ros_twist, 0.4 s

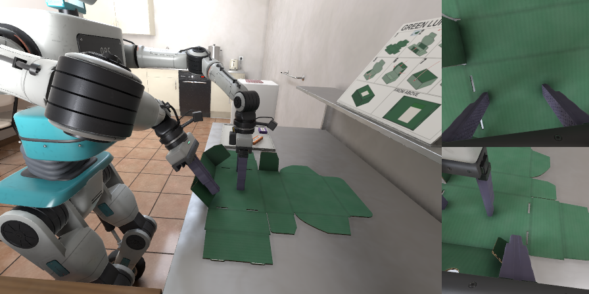R 452 -87 45, 60 -2 -80, -2 -100 1, 0. L 533 37 15, 1 0 -100, -1 -100 0, 105. Camera 479 -612 398, -2 92 -39, 100 5 5

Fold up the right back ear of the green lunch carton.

right_twist: {linear: {x: 0.047, y: -0.163, z: 0.055}, angular: {x: 0.03, y: 0.34, z: 0.03}}
right_gripper: {position: 0.034}
left_twist: {linear: {x: 0.000, y: 0.000, z: 0.000}, angular: {x: 0.00, y: 0.00, z: 0.00}}
left_gripper: {position: 0.105}
